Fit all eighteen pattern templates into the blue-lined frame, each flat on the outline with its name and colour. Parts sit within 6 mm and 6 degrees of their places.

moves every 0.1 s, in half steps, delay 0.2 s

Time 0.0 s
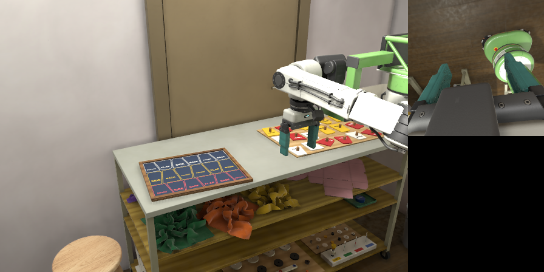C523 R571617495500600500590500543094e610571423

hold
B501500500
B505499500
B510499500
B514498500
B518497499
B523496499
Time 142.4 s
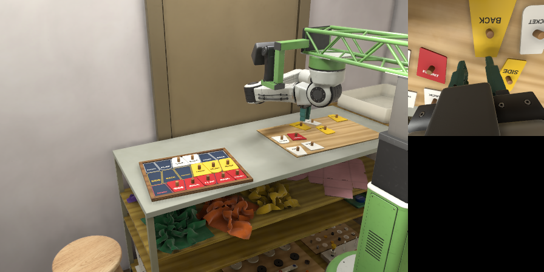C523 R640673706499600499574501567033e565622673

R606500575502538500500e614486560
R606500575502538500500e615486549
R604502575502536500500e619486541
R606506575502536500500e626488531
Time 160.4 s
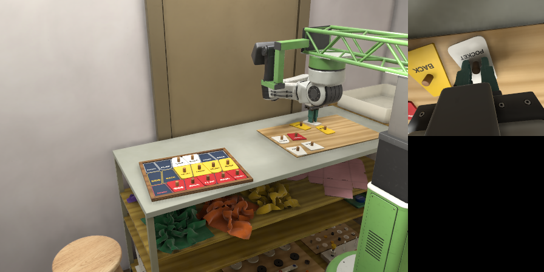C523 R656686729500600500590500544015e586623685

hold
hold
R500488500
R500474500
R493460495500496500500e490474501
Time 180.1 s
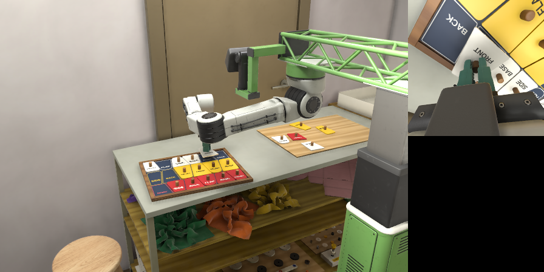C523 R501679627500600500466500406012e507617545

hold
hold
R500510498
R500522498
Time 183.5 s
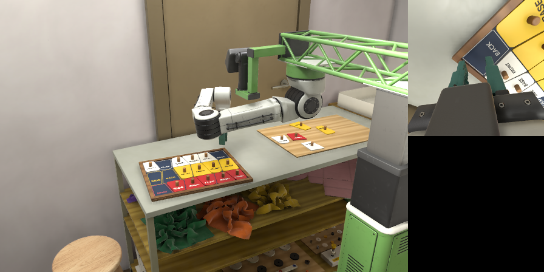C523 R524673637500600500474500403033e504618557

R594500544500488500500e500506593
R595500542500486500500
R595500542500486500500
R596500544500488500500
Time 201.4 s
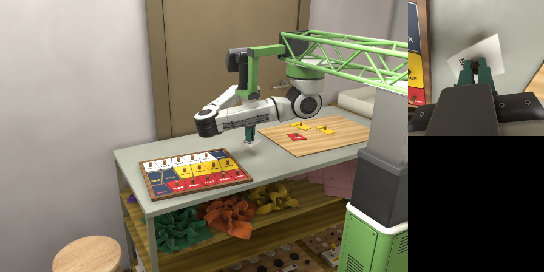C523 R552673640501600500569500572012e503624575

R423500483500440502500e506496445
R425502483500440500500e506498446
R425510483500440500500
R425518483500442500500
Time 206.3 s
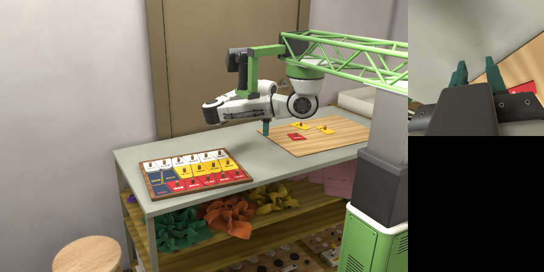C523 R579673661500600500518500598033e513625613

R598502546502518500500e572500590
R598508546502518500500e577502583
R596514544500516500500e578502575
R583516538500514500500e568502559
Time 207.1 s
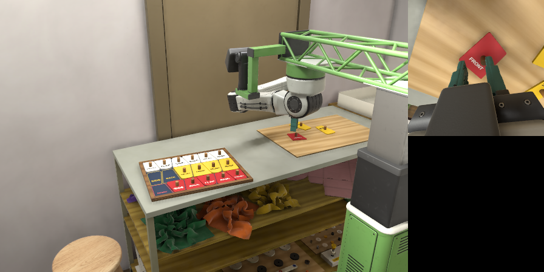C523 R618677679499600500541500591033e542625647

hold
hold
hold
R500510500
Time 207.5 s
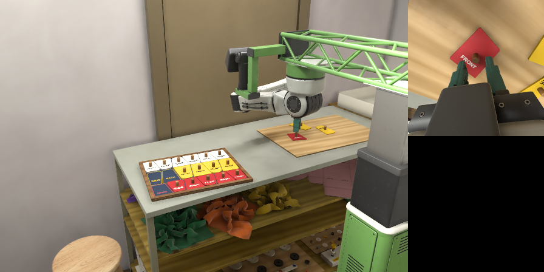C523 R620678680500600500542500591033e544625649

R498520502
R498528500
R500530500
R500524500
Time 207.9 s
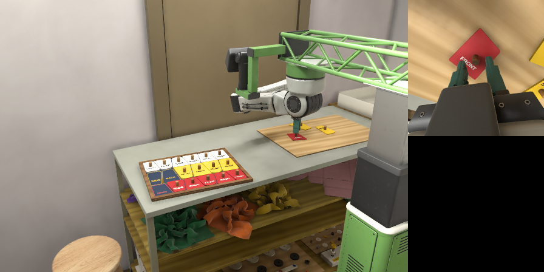C523 R620680681500600500542500591033e544627648

R500514500
R500506500
hold
hold
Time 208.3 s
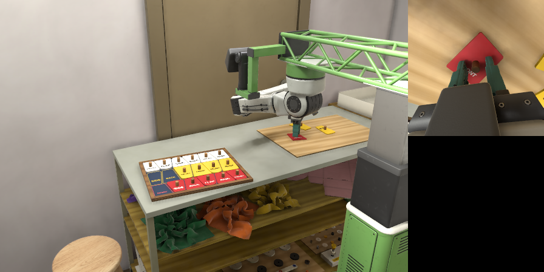C523 R620685681500600500542500591033e544630647

hold
R500500500500500500467
hold
hold
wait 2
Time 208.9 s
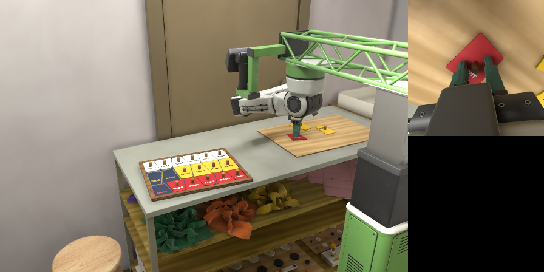C523 R620686681500600500542500591026e544630647

hold
hold
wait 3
R500488500
R500474498
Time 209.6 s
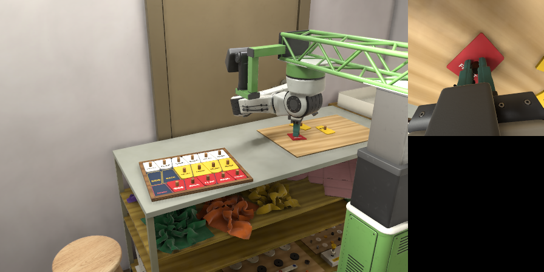C523 R620686681500600500542500591012e544630647

R493462495
R482454487e481468497
R459454472e461472480
R437462457500498500500e441482458
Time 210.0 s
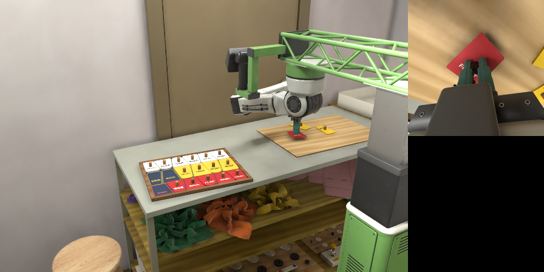C523 R620681680500600500542500591012e544628648

R421478445e428494438
R414490440498498500500e426502426
R410498439498496500500e424504414
R410500439e427498408
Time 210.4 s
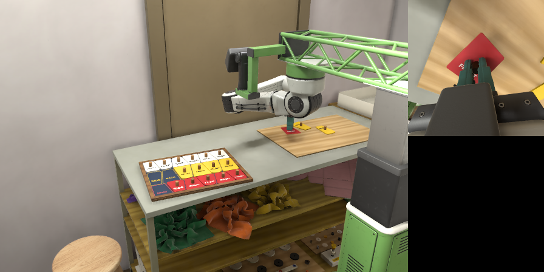C523 R607673672500600501541499591012e532624639

R412498439500498502500
R412500439498498502500
R412500437498496500500
R413500436e451496378
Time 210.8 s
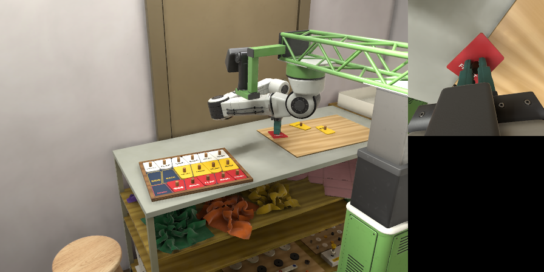C523 R588673659500600501540499592012e516624619

R413498436500498500500e461488374
R414498438e470488371
R412500437498498500500e482492367
R412500437498496500500e492488368
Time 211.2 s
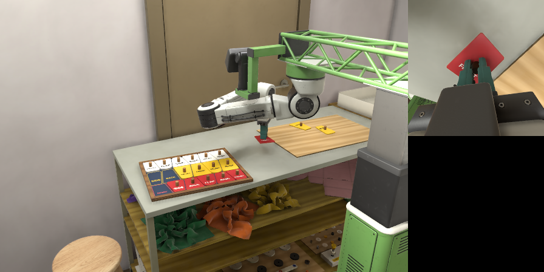C523 R569673645500600501538499593012e505623593

R413500436e503488370
R413498436500498502500e511484371
R413498436500498502500e520484376
R413500436500496500500e529484382
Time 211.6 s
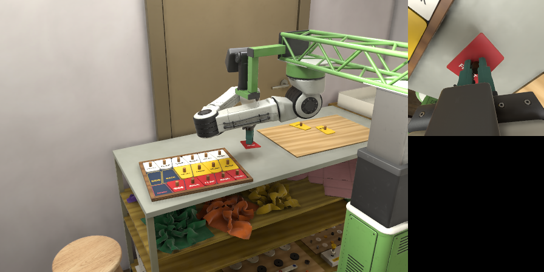C523 R550673632500600500536500593012e503621564

R413500436
R413500436
R415500434500498502500
R415498434498496502500
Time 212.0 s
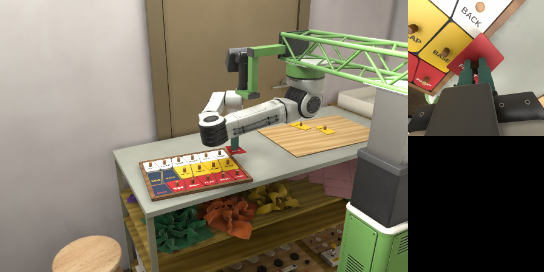C523 R532673618501600500534499594012e509618539

R413498436498496500500e535480436
R413500436
R415500434500498500500
R415498434
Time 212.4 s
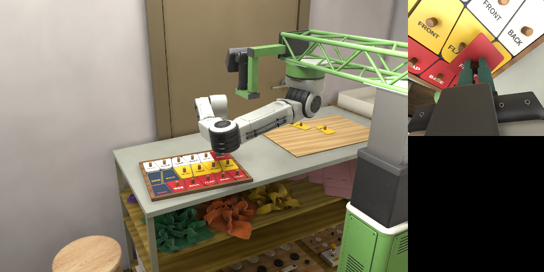C523 R513673604500600500532500595012e517615522

R415498434500496502500e525490468
R415500434e520488475
R417500434e515490481
R417500434500498500500e510496488
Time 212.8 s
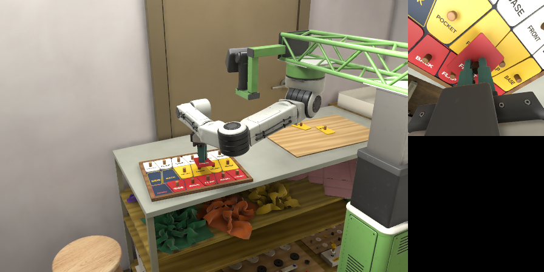C523 R495673590500600500530500595012e524614513

R415500432500496500500e505494493
R415504434
R417510434498498502500
R422516437498498502500
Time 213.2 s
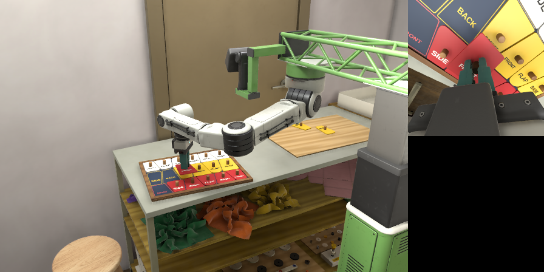C523 R476673576501600501529499596012e526612510

R431522446
R445524456500498502500e488504514
R465520471e491500509
R482514487e495506507
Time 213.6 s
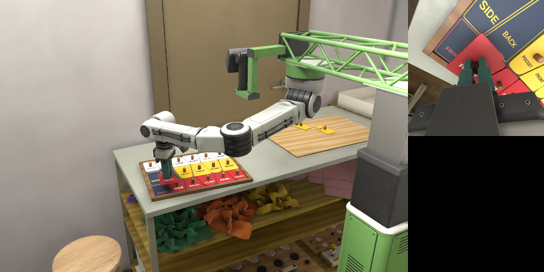C523 R460677562501600500527500596012e525614512

R493508497
hold
hold
R502510500500498500500
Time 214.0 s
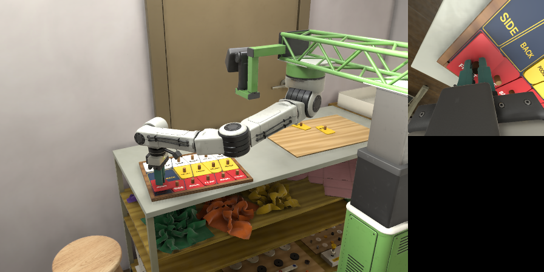C523 R454680558500600500527500596012e524615513

R502520500
R502524500
R500520498
R500514498
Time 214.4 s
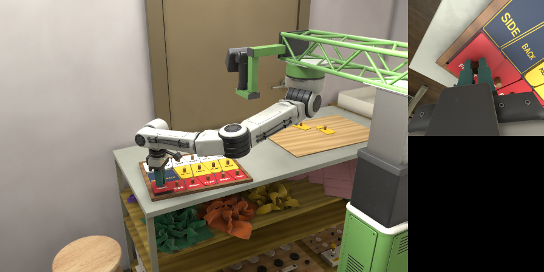C523 R455682558500600500526500597012e524616513

R500508500
hold
hold
R500502500500500500521
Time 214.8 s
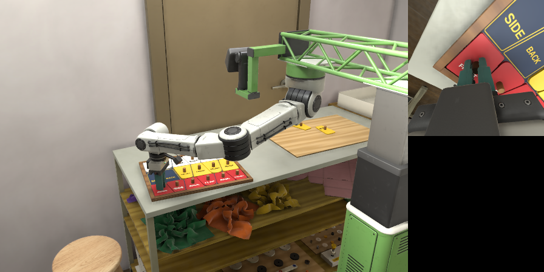C523 R455685558500600500526500597012e524618514

hold
hold
hold
hold
hold
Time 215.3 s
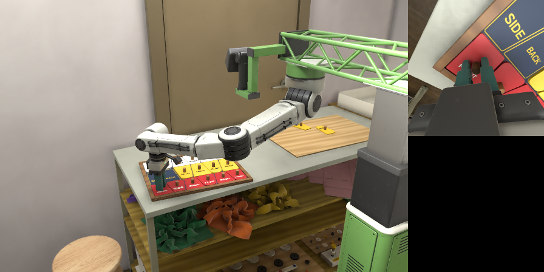C523 R455686558500600500526500597023e524618514

hold
hold
R500488500
R502474502
R509460507
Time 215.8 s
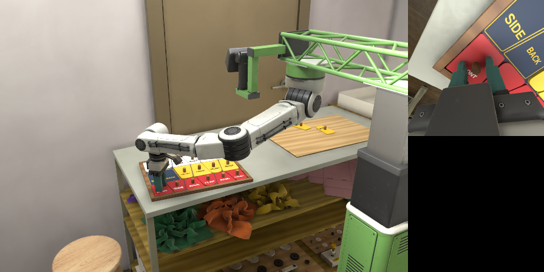C523 R455686558500600500526500597033e524618514

R519454515500502500500
R538454535500508500500e504472489
R561462554500512500500e508476487
R577478565500514500500e508486489
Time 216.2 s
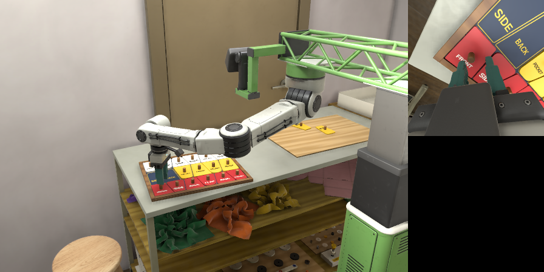C523 R457678559500600500527500596033e525615513

R583492570500514500500
R586498576500516498500
R586498576500516498500
R586500576500516498500e486504516
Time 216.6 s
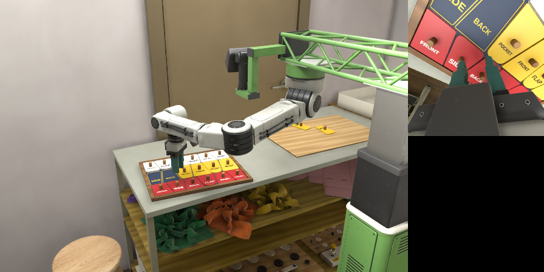C523 R474673574499600500537500593033e526612510

R586500576502516500500e483502521
R584500576502516500500e476502530
R586500574500516498500e471506537
R586500574500516498500e466504546
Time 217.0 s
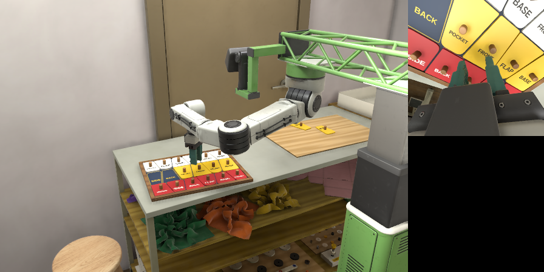C523 R492673591499600500548500588033e524613513

R586500576502516500500
R584500576502514500500
R584498576500514500500
R584500574500516498500e458508585
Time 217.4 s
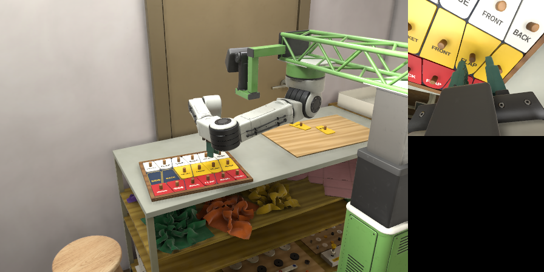C523 R511673607499600500558500582033e517614522

R586500574500516498500e459506593
R586500574500516500500e464508607
R586500576500516500500e466508612
R584498576502516500500e476510619
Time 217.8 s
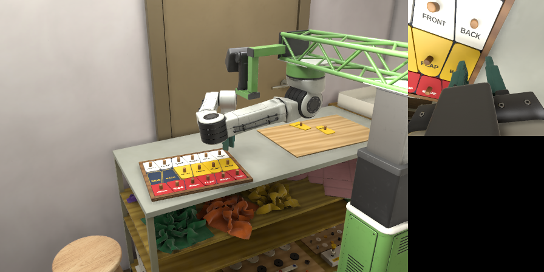C523 R529673623500600500567500575033e508616541

R584498574502516500500e484508624
R586498574500516500500e494510632
R586500576500514498500e502508631
R586500576500516498500e514506633
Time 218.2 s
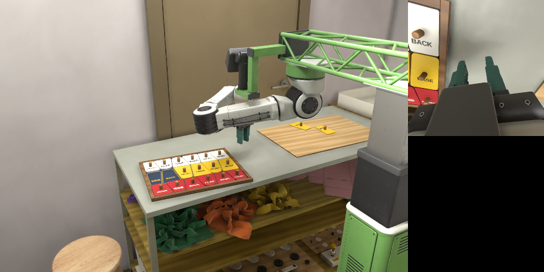C523 R547673639499600500575500566033e502617566

R584500574500516500500e524506630
R586500574502516500500e533504624
R586500574502516500500e540500619
R584498574502516500500e550502614
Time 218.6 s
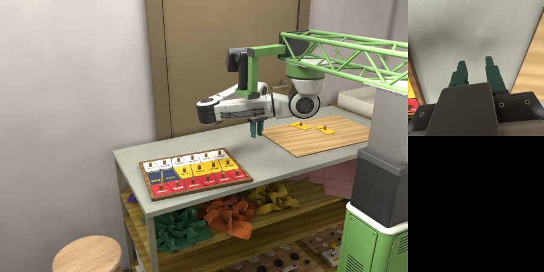C523 R566673655500600499582501557033e505619596

R584498576500514500500e557500611
R584500574500514500500e562496604
R584500574502516500500e567496595
R586498574502516500500e572496588
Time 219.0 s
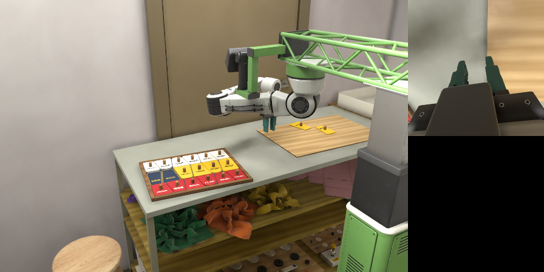C523 R584673671500600499588501547033e516619621

R586498576502516500500e577492583
R586500574502516500500e582496577
R584500574500516500500e585494570
R584500574500516500500e588494563
